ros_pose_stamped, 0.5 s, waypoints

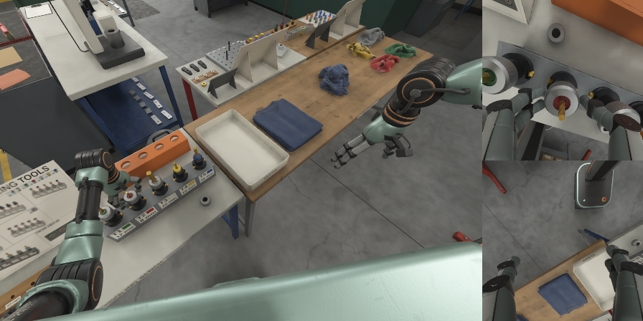R 394 -396 420, 0 0 -100, 0 100 0, 126, tips 0 -75 146, 12 74 147, -12 74 147. L 514 352 164, 0 0 -100, 76 -65 0, 51, tips 0 34 145, 12 -34 146, -12 -34 146. Base. Camera 125 -12 875, 56 -9 -82, -16 -99 0
right_pose: {position: {x: 0.3941, y: -0.3963, z: 0.4196}, orientation: {x: 0.000, y: -1.000, z: -0.001, w: 0.001}}
right_gripper: {position: 0.1261}
right_thumb: {thumb_x: 0.0000, thumb_y: -0.0749, thumb_z: 0.1456}
right_index: {index_x: 0.0115, index_y: 0.0737, index_z: 0.1467}
right_middle: {middle_x: -0.0115, middle_y: 0.0737, middle_z: 0.1467}
left_pose: {position: {x: 0.5138, y: 0.3518, z: 0.1637}, orientation: {x: 0.908, y: 0.418, z: -0.001, w: 0.000}}
left_gripper: {position: 0.0511}
left_thumb: {thumb_x: 0.0000, thumb_y: 0.0344, thumb_z: 0.1450}
left_index: {index_x: 0.0115, index_y: -0.0339, index_z: 0.1462}
left_middle: {middle_x: -0.0115, middle_y: -0.0337, middle_z: 0.1465}
base: {forward: 0.0000, left: 0.0000, turn_left: 0.000}

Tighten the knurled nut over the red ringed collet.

right_pose: {position: {x: 0.3943, y: -0.3965, z: 0.4196}, orientation: {x: 0.000, y: -1.000, z: -0.001, w: 0.000}}
right_index: {index_x: 0.0115, index_y: 0.0736, index_z: 0.1468}
right_middle: {middle_x: -0.0115, middle_y: 0.0736, middle_z: 0.1468}
left_pose: {position: {x: 0.5149, y: 0.3525, z: 0.1640}, orientation: {x: 0.754, y: 0.657, z: -0.001, w: -0.001}}
left_gripper: {position: 0.0286}
left_thumb: {thumb_x: 0.0000, thumb_y: 0.0197, thumb_z: 0.1421}
left_index: {index_x: 0.0115, index_y: -0.0228, index_z: 0.1444}
left_middle: {middle_x: -0.0115, middle_y: -0.0218, middle_z: 0.1447}
base: {forward: -0.0003, left: 0.0005, turn_left: 0.000}
